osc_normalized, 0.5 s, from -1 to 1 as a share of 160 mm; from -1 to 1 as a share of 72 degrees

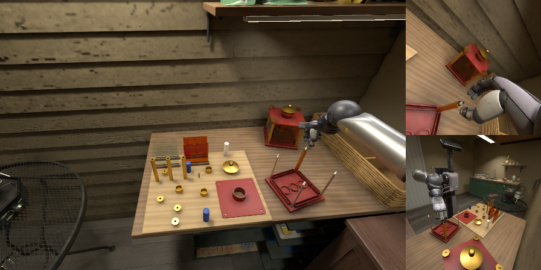R 628 -394 172, -1 -2 -100, 96 -29 -1, 26, tips 13 20 105, 20 58 106, 6 59 106, -8 34 55. Base. Camera 137 -4 594, 79 -2 -61, -2 -100 0

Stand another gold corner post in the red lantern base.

[0.000, 0.117, 0.042, 0.001, 0.001, 0.024, 0.34, -0.001, -0.007, 0.000, 0.000, 0.000, 0.000, 0.000, 0.000, 0.000, 0.000, 0.000, 0.000, 0.000, 0.000, 0.000]
